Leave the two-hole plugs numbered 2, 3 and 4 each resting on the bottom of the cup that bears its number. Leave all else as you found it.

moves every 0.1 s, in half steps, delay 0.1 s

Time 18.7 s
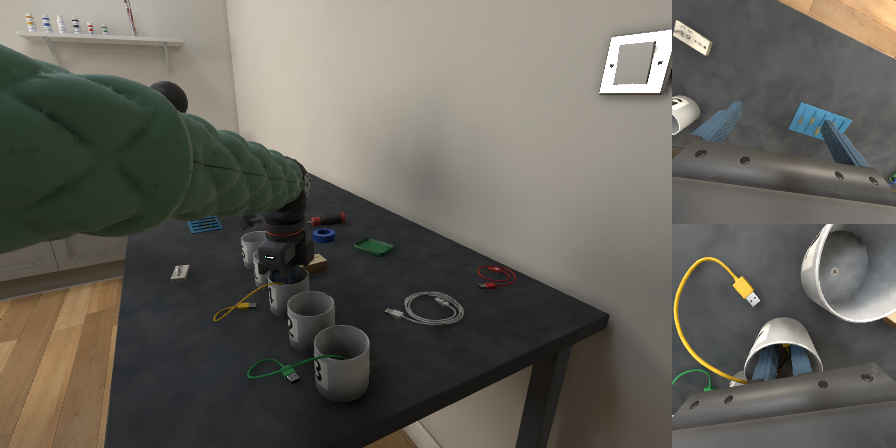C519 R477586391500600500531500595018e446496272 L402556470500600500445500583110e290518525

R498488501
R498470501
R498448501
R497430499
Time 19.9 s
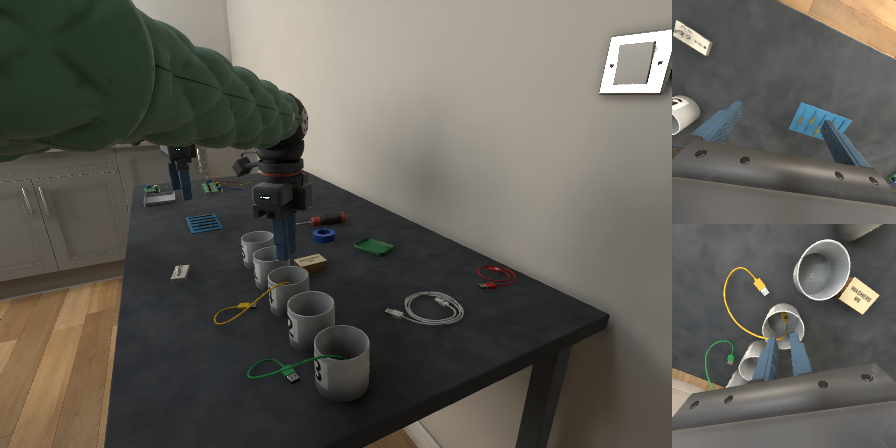C519 R477562391500600500531500595018e443488270 L402555470500600500445500583110e290518525

hold
R496496500
hold
R496496502
hold
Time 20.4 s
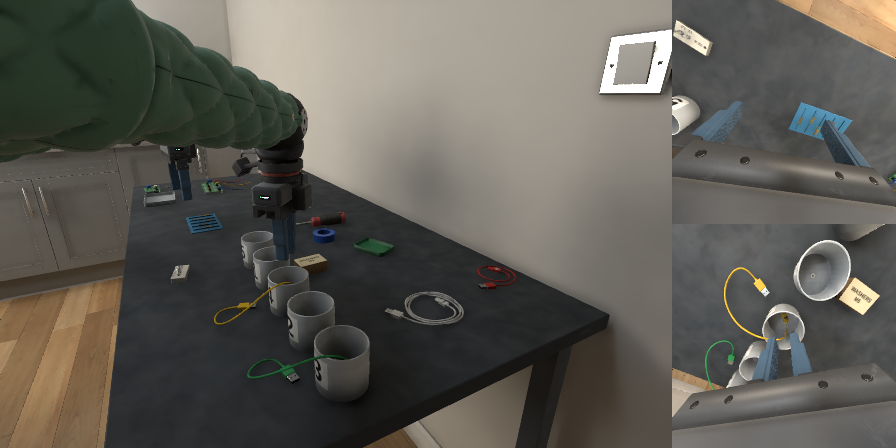C519 R477562391500600500531500595018e443488270 L402555470500600500445500583110e290518525

hold
hold
B501500500
B504499500
B509498500
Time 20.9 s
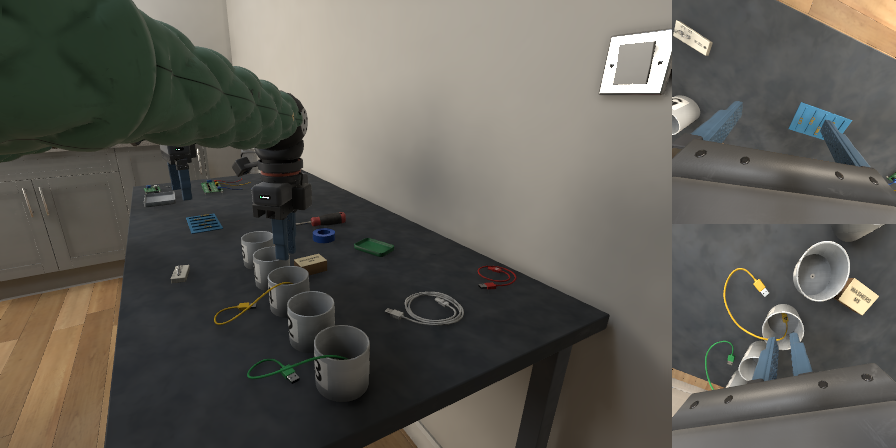C519 R477562392500600500531500595018e443488270 L402555470500600500445500583110e290518525

B514498500
B518497500
B522496500
B526495500
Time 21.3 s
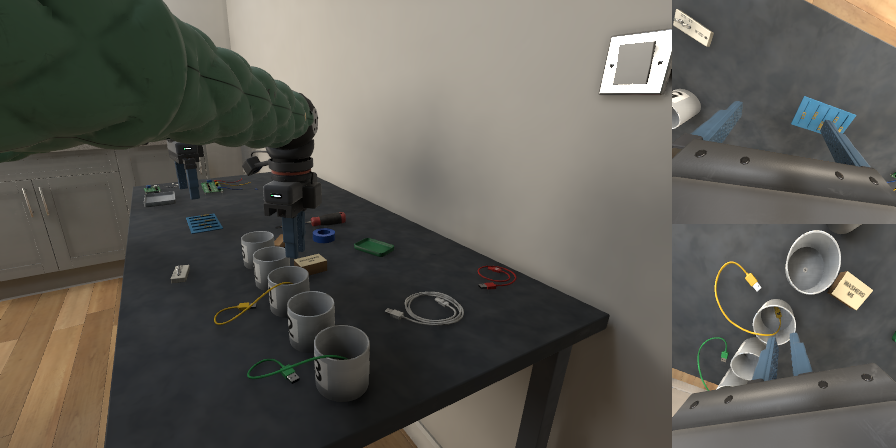C519 R481562394500600500531500595018e448488272 L407556472500600500445500583110e295518527

B528495500
B531495500
B532495501
R497496499 B533494501
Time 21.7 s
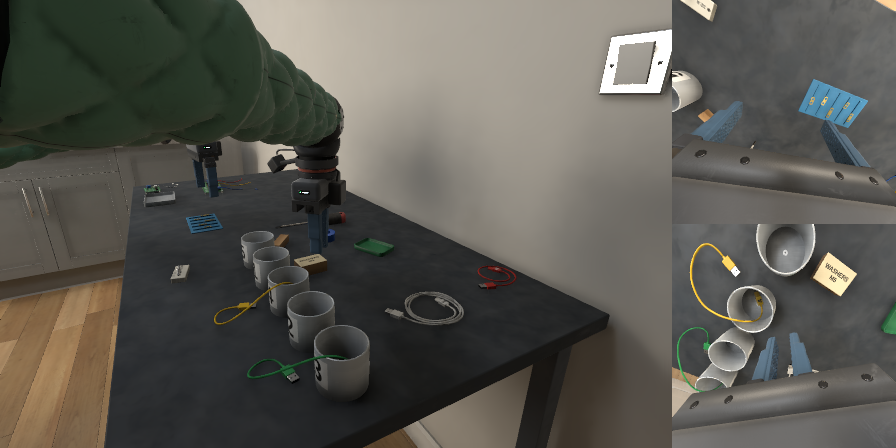C519 R492562398500600500531500595018e458488277 L418556477500600500445500583110e305518532

B532494500
B531495500
B530495500
B527495500
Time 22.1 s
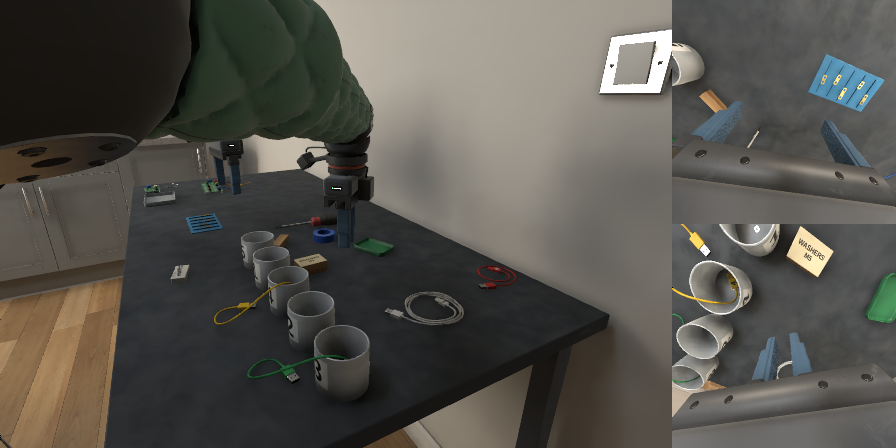C519 R504562404500600500531500595018e470488282 L430555482500600500445500583110e317518537

B523496500
B519497500
B515497500
B511498500
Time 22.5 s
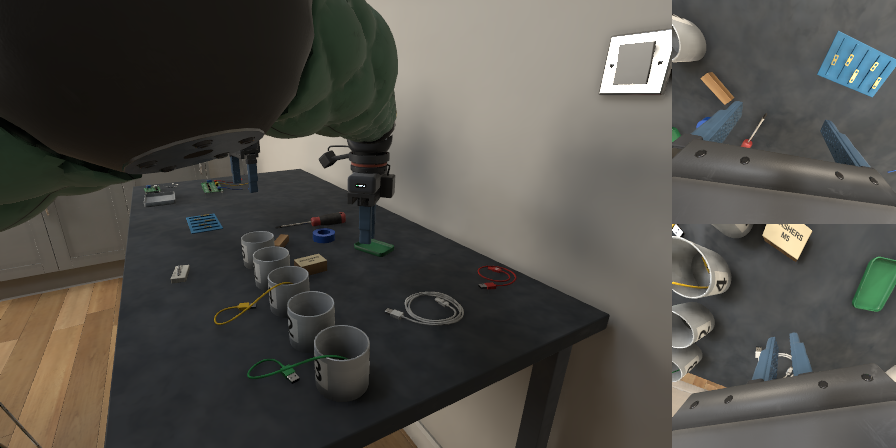C519 R513562408499600500531500595018e479488286 L439556486500600500445500583110e326518541

hold
hold
hold
hold
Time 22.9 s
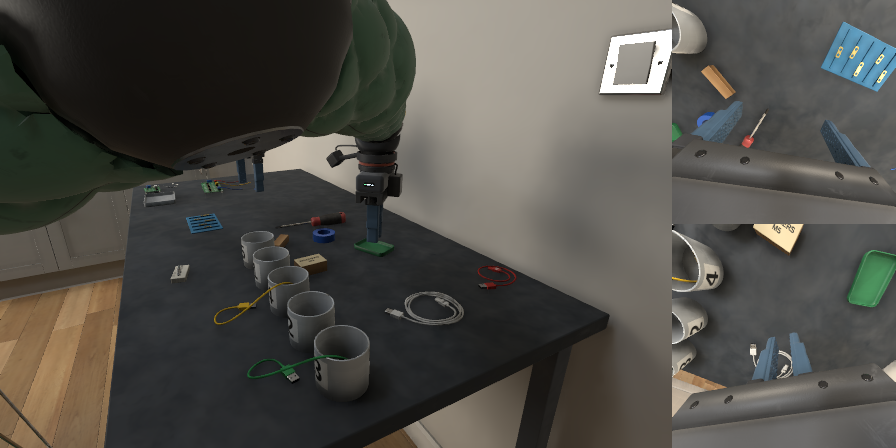C519 R516562409499600500531500595018e482488287 L441556487500600500445500583110e329518542

hold
R527502505499502494504
R555502508497506486511
R587506513496510478500e510498556
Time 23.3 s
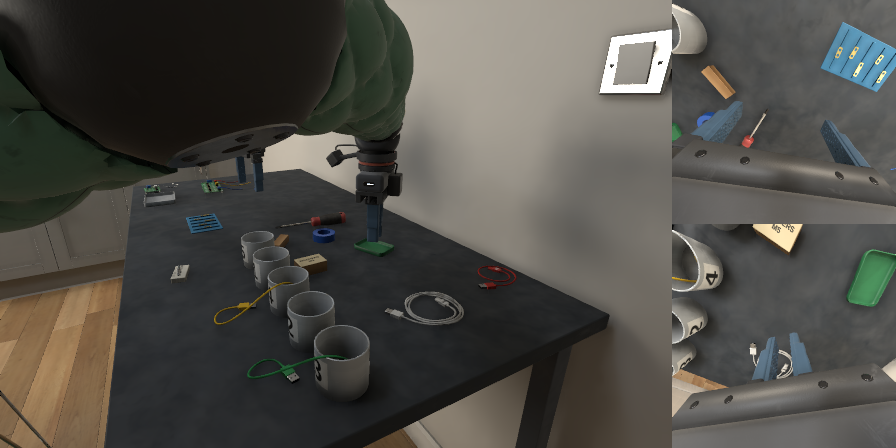C519 R517562409501600500532499595018e482488288 L441556487500600500445500583110e329518542

R611508517492512470512e509498569
R628508520492514466500e509498582
R637508520493516463508e510506589
R644506520492516461500 L497496499
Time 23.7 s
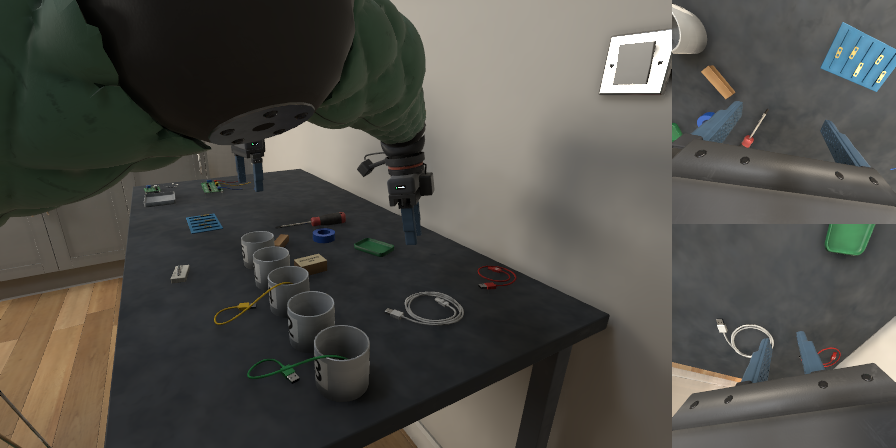C519 R539565412519598495539497592036e483486298 L441556488500600500445500583110e329518542

R641510520492514461500e520546590
R624520521494510470500e521560588 L497496499
R604528520497506481500
R578528517499504489500
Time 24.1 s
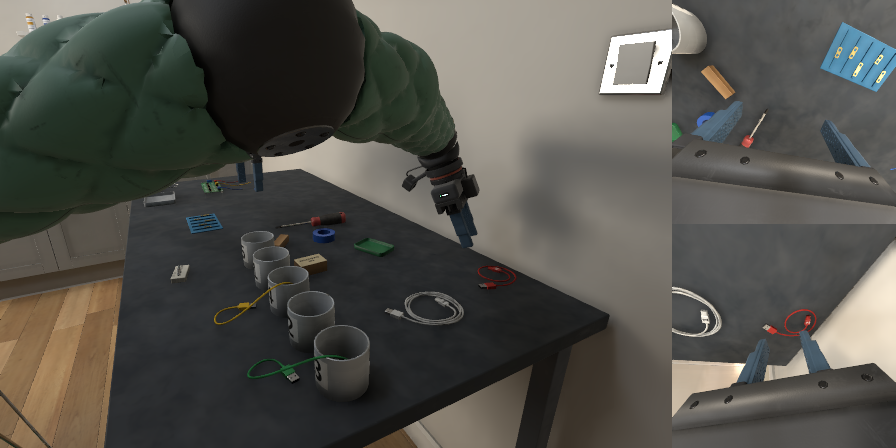C519 R567568417540591487547492588044e486492313 L441555488500600500445500583110e329518542

R550520511499502494503
R524510504
R505500502
hold
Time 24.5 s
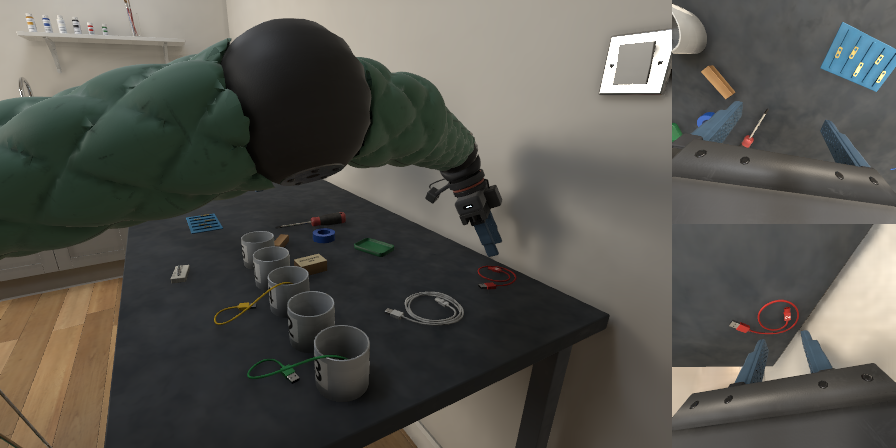C519 R579573420543589485548491587047e487498322 L441555488500600500445500583110e329518542

hold
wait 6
R499496498
hold
R499496498
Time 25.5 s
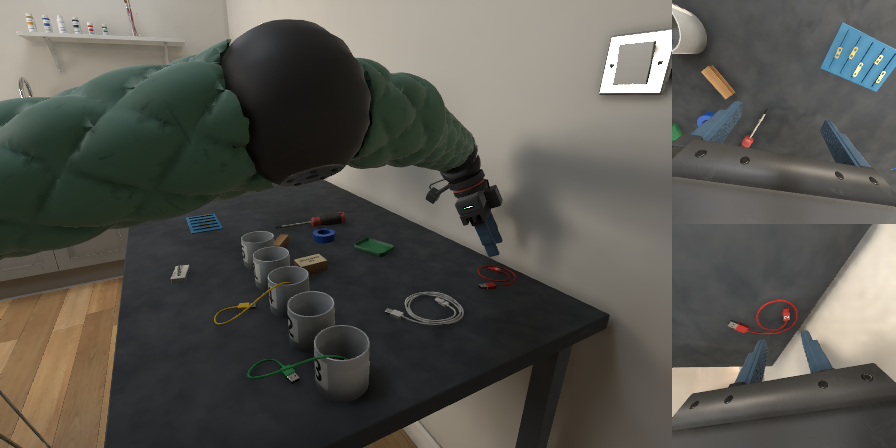C519 R579573420544589486548491587047e487498322 L441555488500600500445500583110e329518542

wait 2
R508514503503498505472
R519530506504496509500
R520540508504496509500
R514536506504496507500e506542539
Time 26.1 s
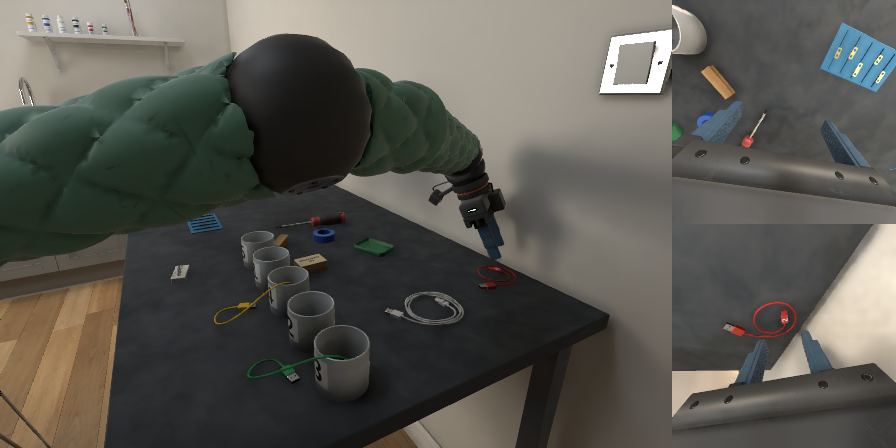C519 R581576420541590487547491588039e488501323 L441555488500600500445500583110e329518542

R508528503
R502522499
R497522499
R497518499500500500500
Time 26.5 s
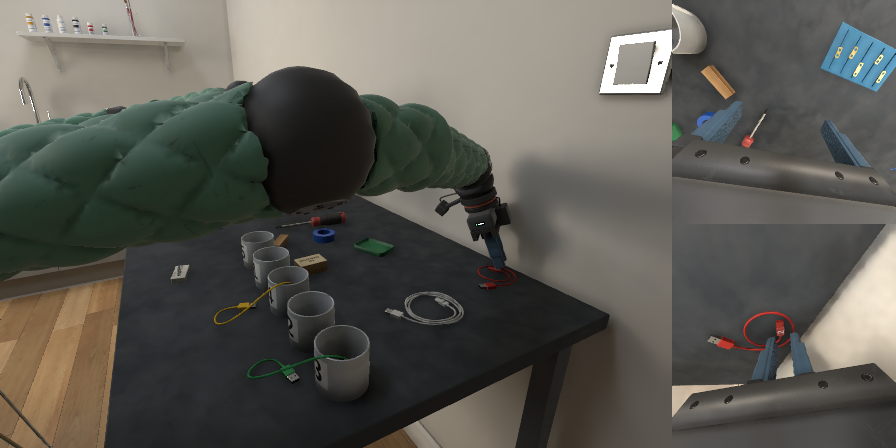C519 R584583421538592489546491589019e489505326 L441555488500600500445500583110e329518542

R497512499
hold
R497500499500500500481
hold
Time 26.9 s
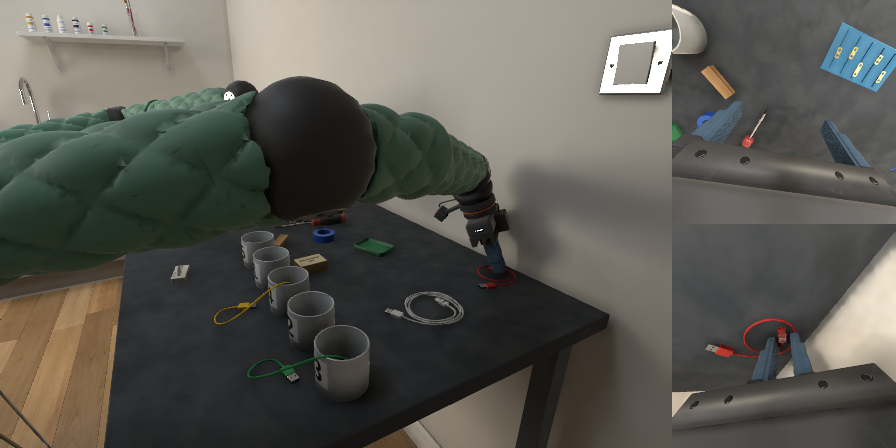C519 R584586421538592489546491589019e489507326 L441555488500600500445500583110e329518542

hold
hold
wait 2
R497488499
R497470499
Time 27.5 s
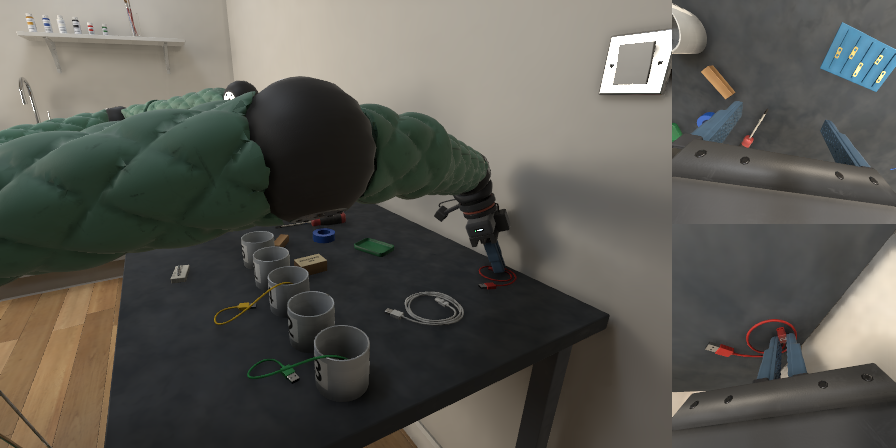C519 R584586421538592489546491589010e489507326 L441555488500600500445500583110e329518542

R497436499e495486521
R496406496e493474517
R495376494500496500500e491462513
R494364487496492502500e487458511
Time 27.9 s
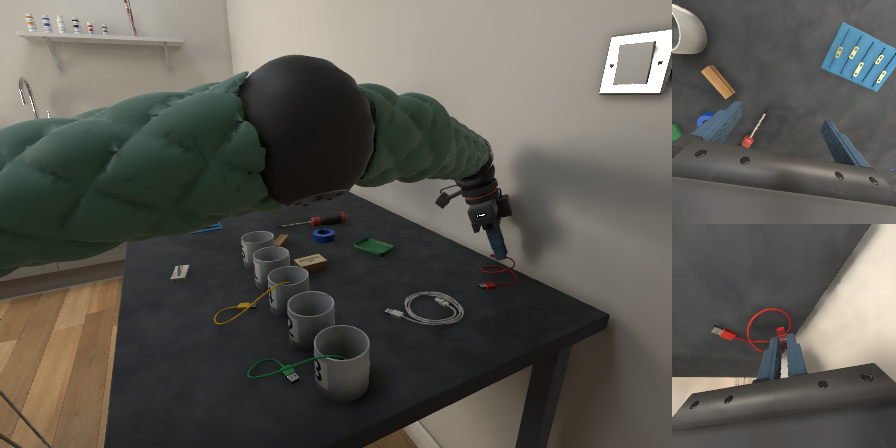C519 R584575421538592489546491589010e488502325 L441556488500600500445500583110e329518542

R492358484492484502500e487458511
R491362482490476503500e487460511
R490362480487468504500e486460512
R489358477482460504500e484456512
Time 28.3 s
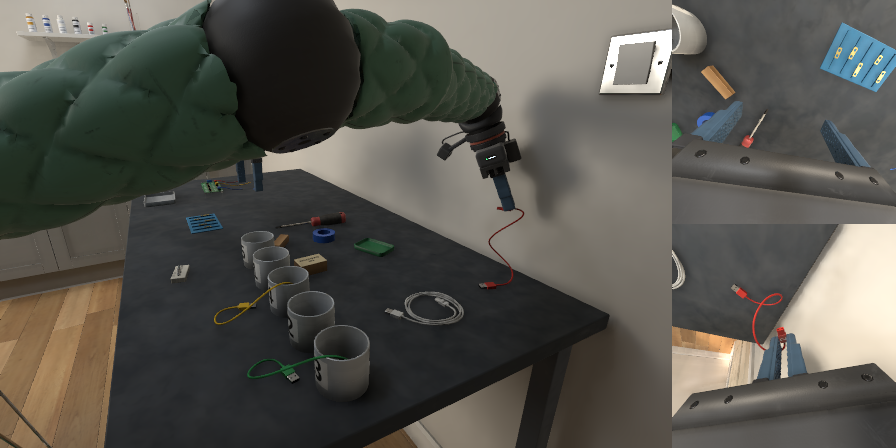C519 R582548419538592490536496593010e485490322 L441555488500600500445500583110e329518542

R480358477478452506500e481456512
R472360478478448506500e480456510
R460368482478448506500e481460507
R449380483478448506500e481460503
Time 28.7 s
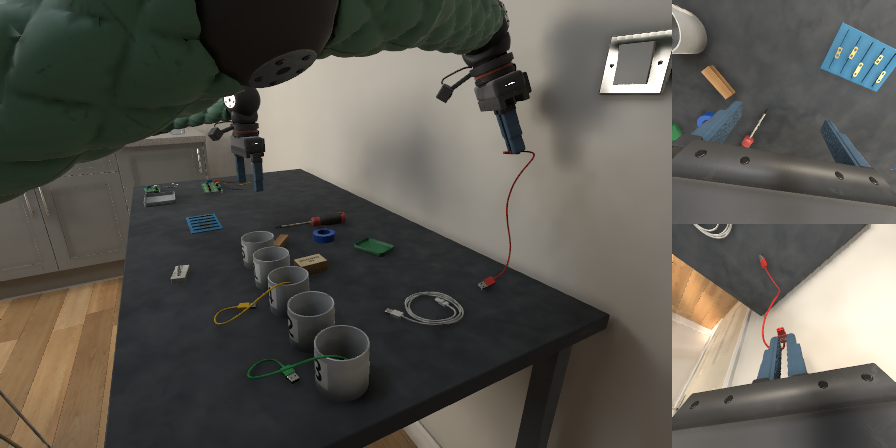C519 R579520415538592490504509599010e480478318 L441555488500600500445500583110e329518542

R436404487478446511500e485470496
R424436491481446516500e489480492
R409468491484446521500e496492482
R395488490488446526500e501502470
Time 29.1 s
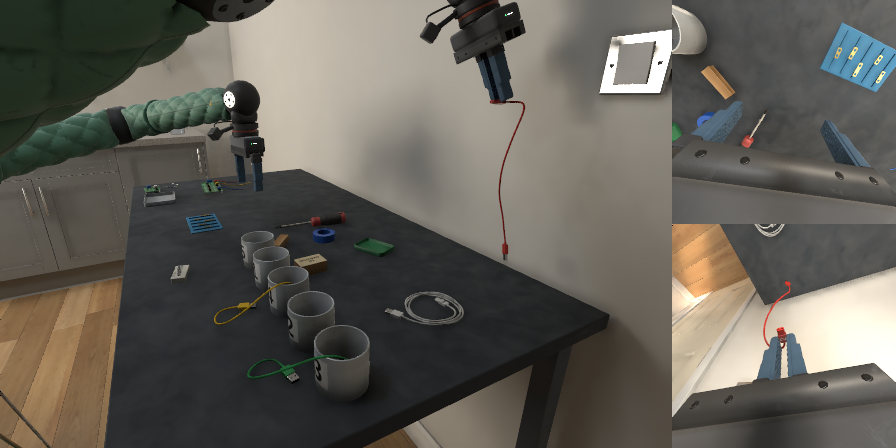C519 R567500412535593491466522591010e476469313 L441555488500600500445500583110e329518542

R383498489492446529500e504512462
R372498489494446532500e505514464
R368500489495444531500e506518463
R369500489499442530500e509522464
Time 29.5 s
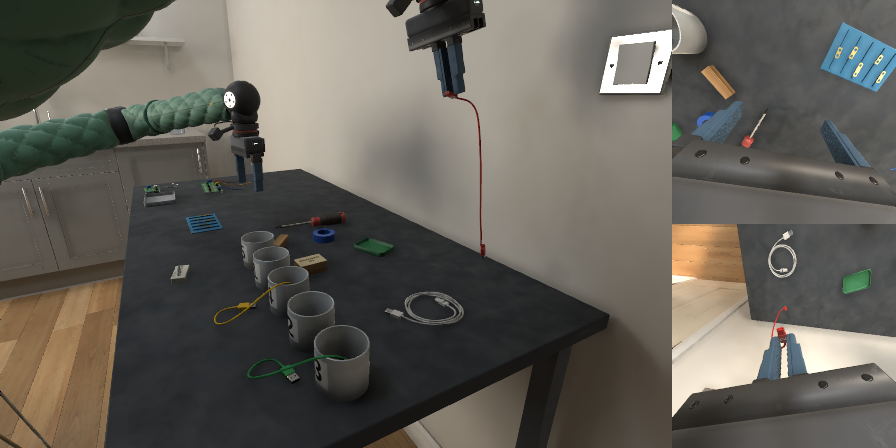C519 R544499410521598495430518569010e475469301 L441555487500600500445500583110e329518542

R381500489500442527500e508524471
R395502491501442524500e508524480
R411506492500442518500e509524487
R426514494501442511500e511526490
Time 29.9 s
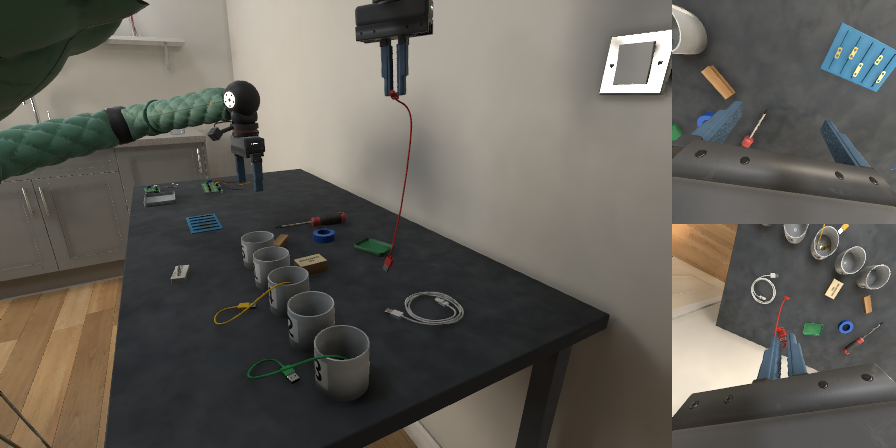C519 R520499408504600499406504535010e476471291 L441555487500600500445500583110e329518542

R442534495500442504500e514534488
R455556495501444502500e518540491
R467582492501442502500e520550486
R474598484501442502500e521558479
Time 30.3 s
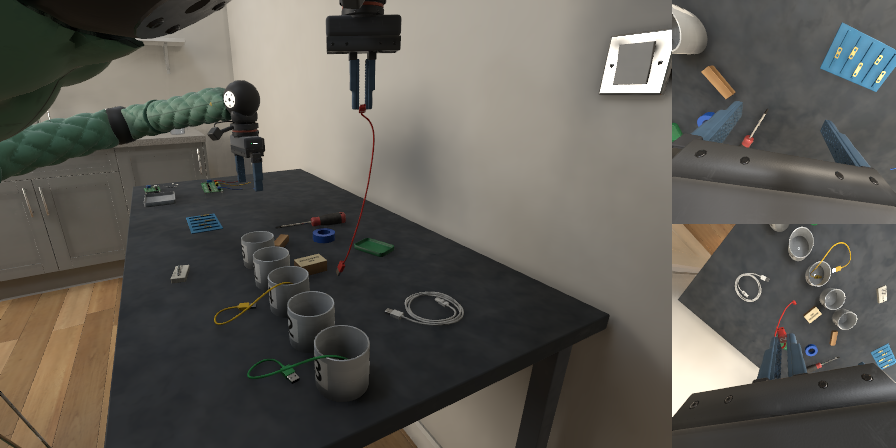C519 R508506407500600500400500495010e477477286 L441555488500600500445500583110e329518542

R472608462500442500500e516564461
R468610440500442500500e511570441
R459610417500448500500e501574421
R454608407500454500500e492572412
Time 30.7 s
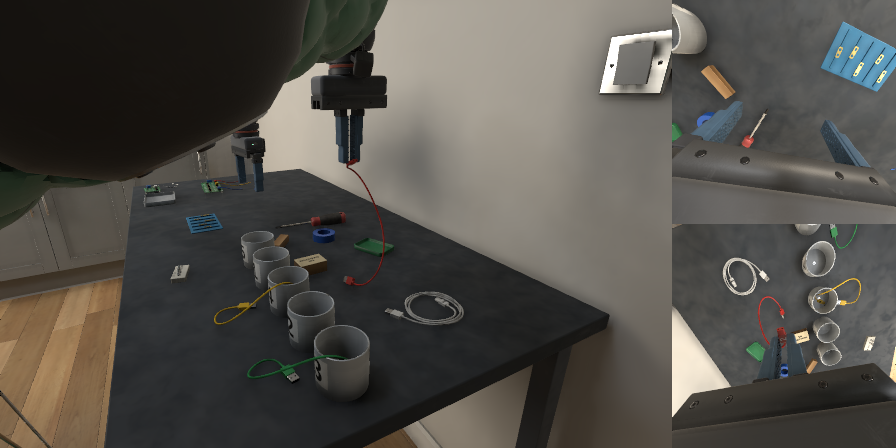C519 R503527399500600500411500455010e479489276 L441556488500600500445500583110e329518542

R450608404500462500500e486574409
R451606406500472500500e480570410
R455594413498482501500e477558422
R460576424498490501500e476548434
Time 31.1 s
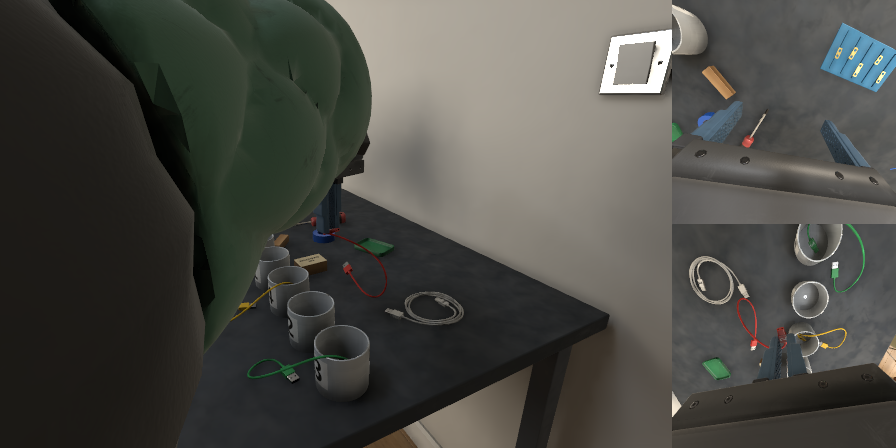C519 R494550380500600501427501432010e476503255 L441555487500600500445500583110e329518542

R473546449e484532459
R482526469e491520478
R492508488e500508496
R496502496e504502507
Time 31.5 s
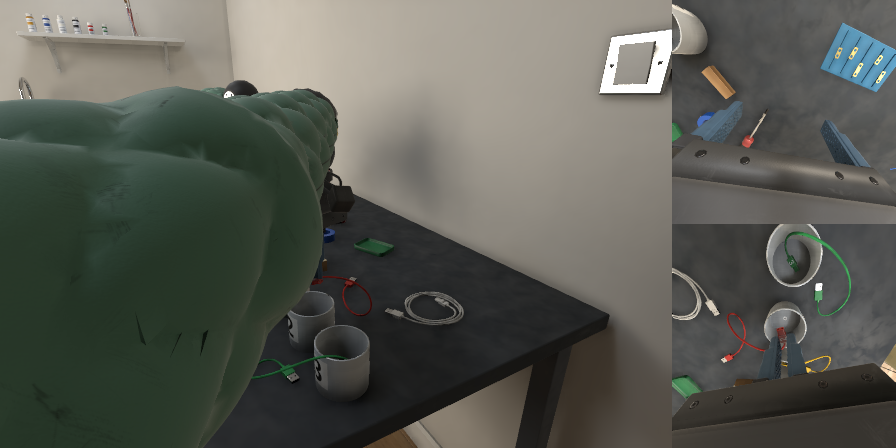C519 R488562368500600500430500429010e471510243 L441555487500600500445500583110e329518542

hold
hold
hold
hold
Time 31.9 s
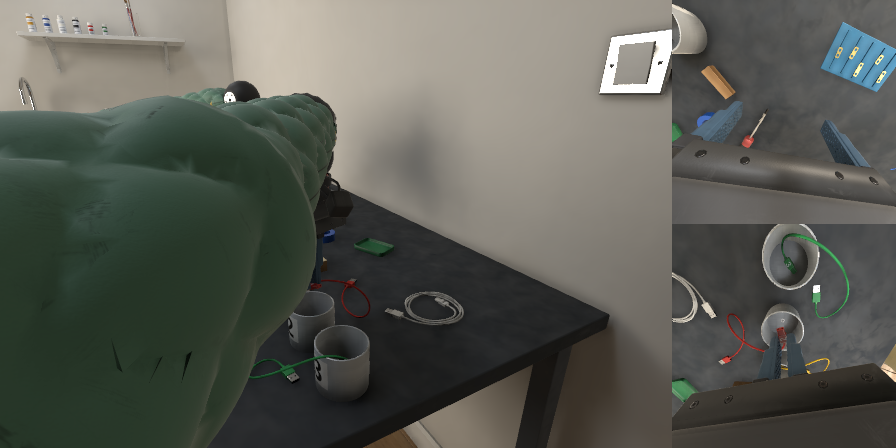C519 R488563368500600500430500429010e470510243 L441555487500600500445500583110e329518542

hold
hold
R497496504
hold
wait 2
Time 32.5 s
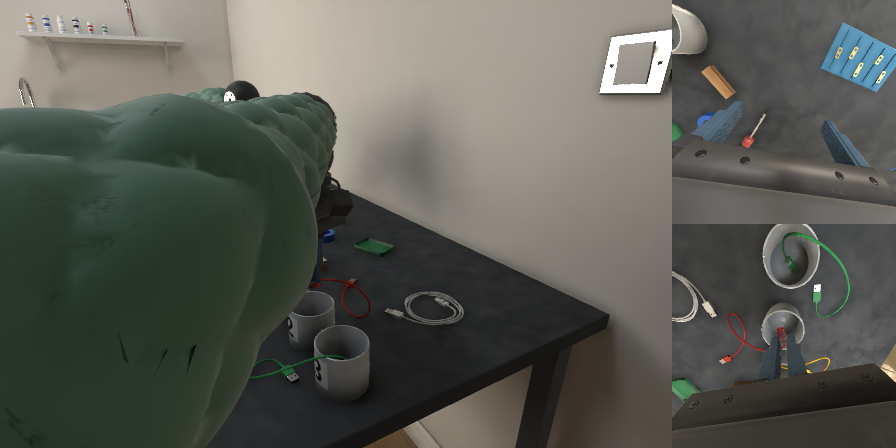C519 R488563368500600500430500429010e471510243 L441555487500600500445500583110e329518542

R496522502
R496548504
R496568504
R497570504502500499500
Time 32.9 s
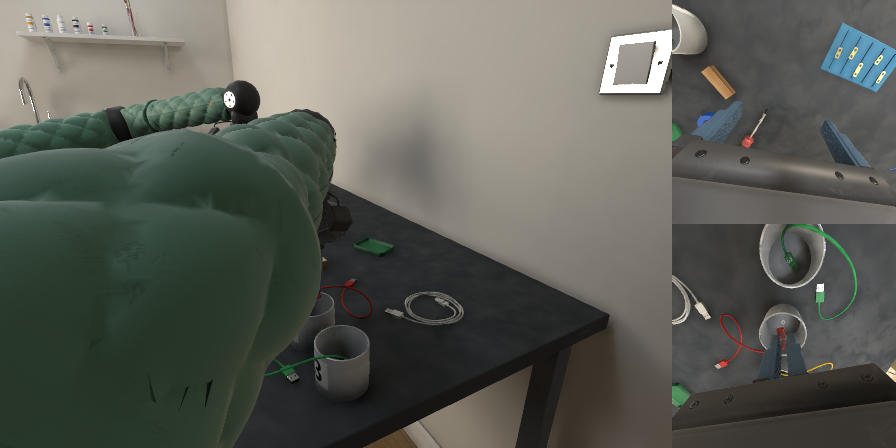C519 R488569369500600500430500429010e471512243 L441555487500600500445500583110e329518542

R495562503e508516507
R495548503
R496534502
R498528501
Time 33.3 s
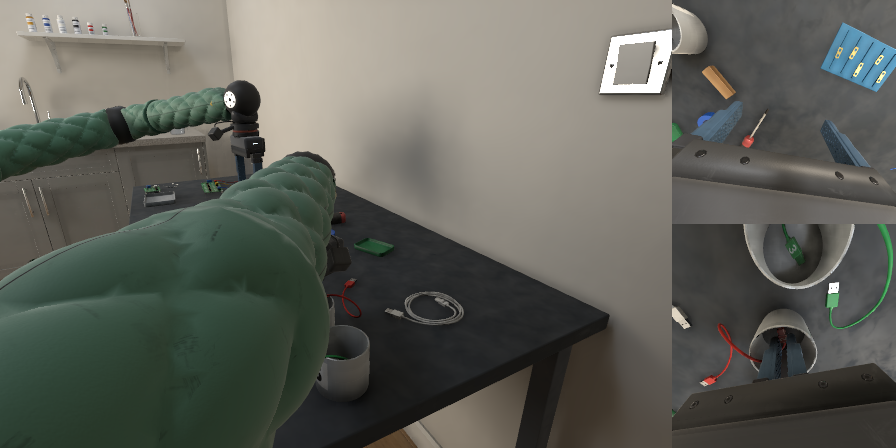C519 R487582369500600501430500429010e472516244 L441555487500600500445500583110e329518542

R498514501
hold
hold
R497500499
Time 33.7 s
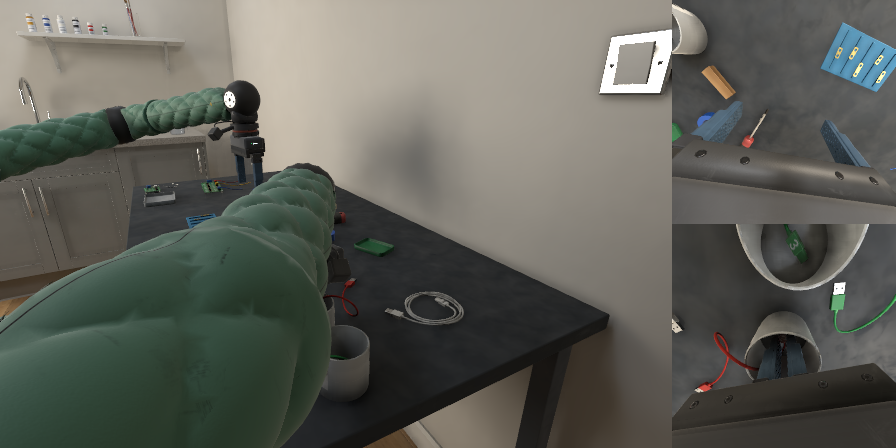C519 R487584369500600501430501429010e472517244 L441555487500600500445500583110e329518542

R497500499500500500510
R497500499500500500508
hold
hold
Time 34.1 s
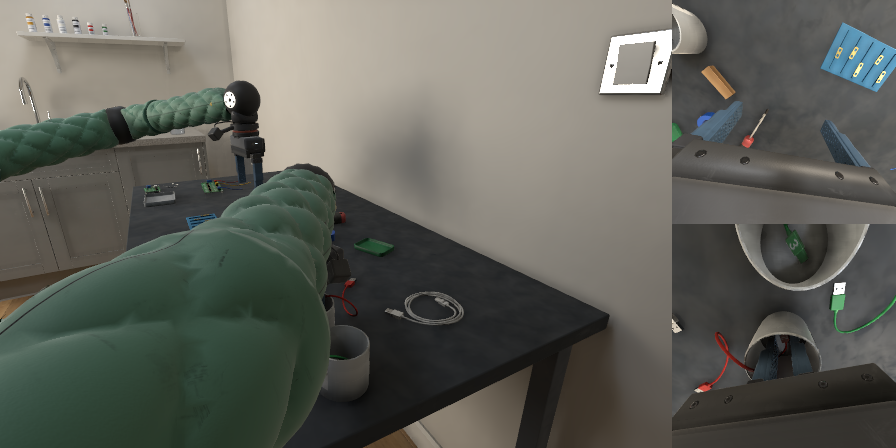C519 R487585369500600501430501429018e472517244 L441555487500600500445500583110e329518542

hold
hold
hold
R498480501
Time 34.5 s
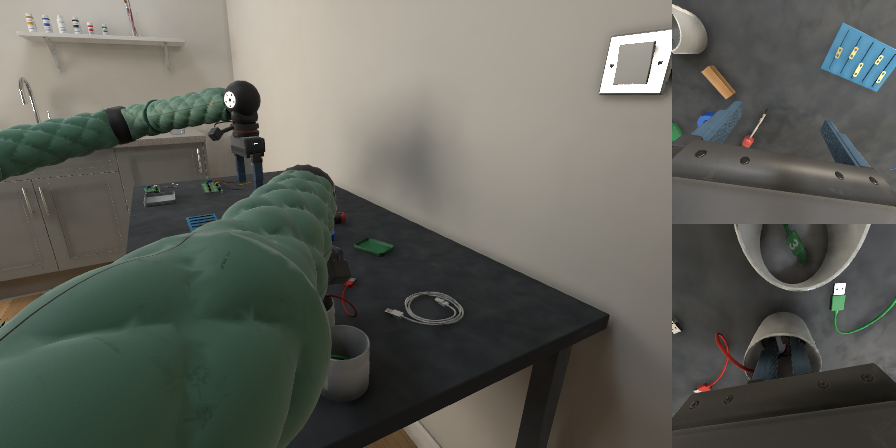C519 R487585369500600501430501429018e472517244 L441555487500600500445500583110e329518542

R498458501
R498430501
R497410499e500472509
R497398499e499466507
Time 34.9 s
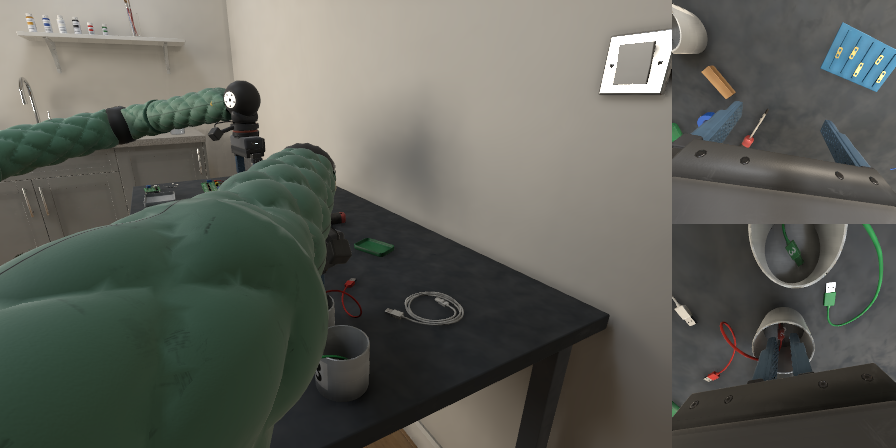C519 R487575369500600501430501429018e472516243 L441555487500600500445500583110e329518542

R496398500e500466509
R496398502e503470514
R498400501e503470514
R498414501e503472516
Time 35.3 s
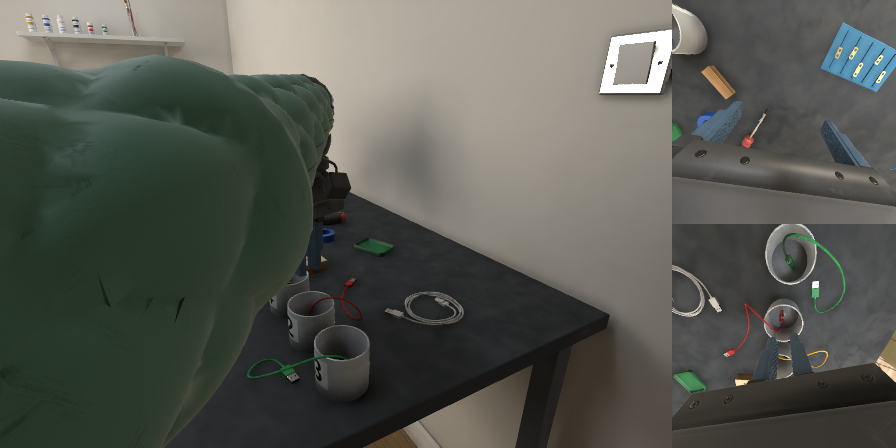C519 R487555369500600501430501429018e471509243 L441555487500600500445500583110e329518542

R497432499
R497458499
R497480499
hold
